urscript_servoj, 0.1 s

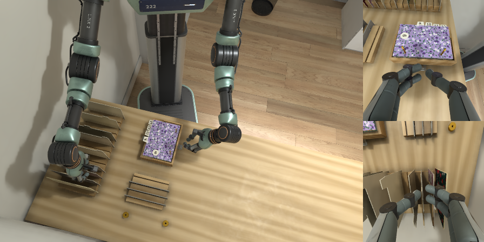R joints 38 16 56 13 -97 12, 590 -378 175, -4 1 -100, 94 -35 -5, 8, tips 0 -13 145, 12 12 147, -12 12 146. L joints 23 -6 57 30 -93 -19, 482 45 89, -21 -58 -79, -94 34 0, 7, tips 0 12 145, 12 -12 147, -12 -11 147. Torso joints 887. Base. Camera 909 -94 1245, -42 9 -90, 11 99 5
servoj([0.6708, 0.2759, 0.9701, 0.2230, -1.7001, 0.2031]) # right
rq_move(239) # right
set_thumb([0.000, -0.013, 0.145]) # right
set_index([0.012, 0.012, 0.147]) # right
set_middle([-0.012, 0.012, 0.146]) # right
servoj([0.4052, -0.1090, 1.0007, 0.5321, -1.6173, -0.3282]) # left
rq_move(241) # left
set_thumb([0.000, 0.012, 0.145]) # left
set_index([0.012, -0.012, 0.147]) # left
set_middle([-0.012, -0.011, 0.147]) # left
set_torso([0.887])
set_base([0.000, 0.000, 0.0000])

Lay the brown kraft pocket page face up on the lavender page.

servoj([0.6454, 0.2715, 0.9529, 0.2192, -1.6516, 0.1921]) # right
set_middle([-0.012, -0.011, 0.146]) # left
set_base([0.000, 0.000, -0.0002])
